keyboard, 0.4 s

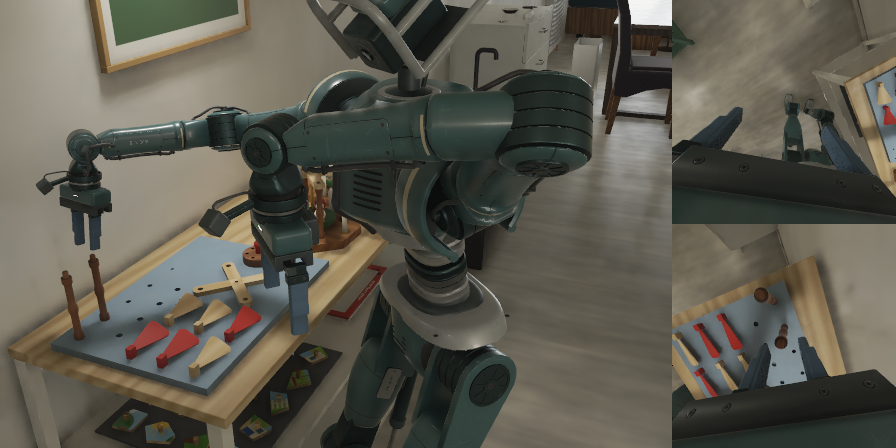R -550 641 1307, -9 99 -15, -84 0 54, 39. L -77 455 745, 0 100 0, -36 0 93, 110. Base. Camera 1613, -1 42 91, 100 3 0

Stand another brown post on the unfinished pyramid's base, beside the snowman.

R> f5
